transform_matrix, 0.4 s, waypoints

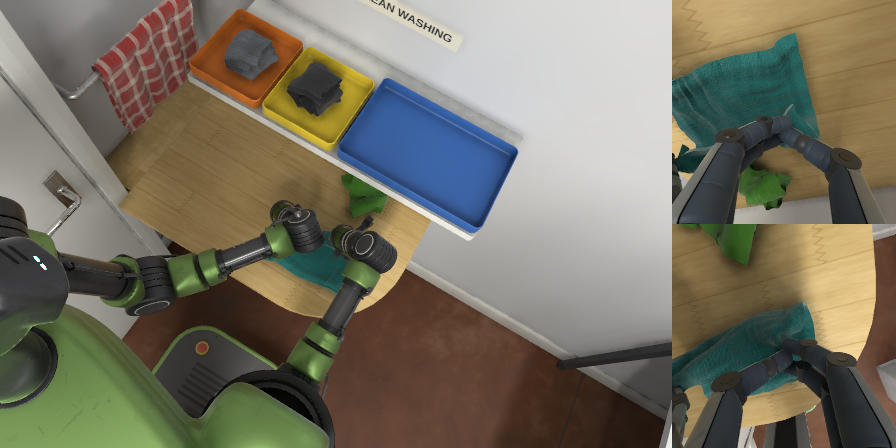R 532 -158 101, 15 0 -99, -16 -99 -2, 0, tips 0 0 139, 12 7 145, -12 1 143. L 509 -5 102, 18 0 -98, 30 95 6, 0, tips 0 4 140, 12 0 142, -12 -10 145. Base. Camera 118 -215 1284, 37 9 -93, 50 -86 11
right matrix: 0.976 -0.160 0.151 0.532 -0.161 -0.987 -0.002 -0.158 0.149 -0.023 -0.989 0.101; gripper: 0.000; thumb: 0.000 0.000 0.139; index: 0.012 0.007 0.145; middle: -0.012 0.001 0.143
left matrix: -0.938 0.296 0.179 0.509 0.302 0.953 0.004 -0.005 -0.169 0.058 -0.984 0.102; gripper: 0.000; thumb: 0.000 0.004 0.140; index: 0.012 0.000 0.142; middle: -0.012 -0.010 0.145
base: 0.000 0.000 0.000

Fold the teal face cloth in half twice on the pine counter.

right matrix: 0.983 -0.156 0.100 0.504 -0.156 -0.988 -0.006 -0.158 0.100 -0.009 -0.995 0.079; thumb: 0.000 0.016 0.130; index: 0.012 -0.012 0.134; middle: -0.012 -0.013 0.135
left matrix: -0.954 0.271 0.129 0.480 0.273 0.962 -0.002 -0.005 -0.125 0.033 -0.992 0.080; thumb: 0.000 -0.014 0.129; index: 0.012 0.010 0.135; middle: -0.012 0.010 0.135
